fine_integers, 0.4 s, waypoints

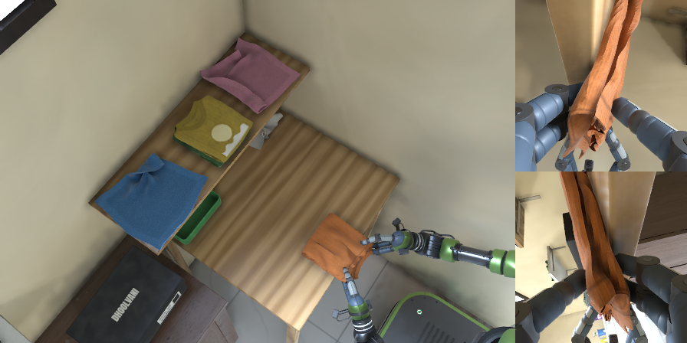R 453 -56 814, 77 62 -14, -17 0 -99, 17, tips 0 -17 146, 12 17 147, -12 18 147. L 453 65 814, 75 -65 -13, 18 0 98, 16, tips 0 17 146, 12 -16 147, -12 -17 147. Base. Camera 370 556 2493, 29 -34 -90, -81 -58 -4
45293,-5604,81402,-15287,8382,-5856,1706,0,-1670,14556,1152,1741,14685,-1151,1751,14692,45278,6470,81390,15360,8078,5469,1614,0,1675,14553,1152,-1564,14704,-1151,-1733,14675,0,0,0

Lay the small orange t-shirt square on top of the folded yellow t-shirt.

45014,-5558,80802,-15287,8379,-5852,0,0,-909,14566,1152,814,14696,-1151,859,14705,45278,6470,80790,15362,8072,5475,0,0,895,14557,1151,-647,14714,-1151,-966,14681,-28,4,0
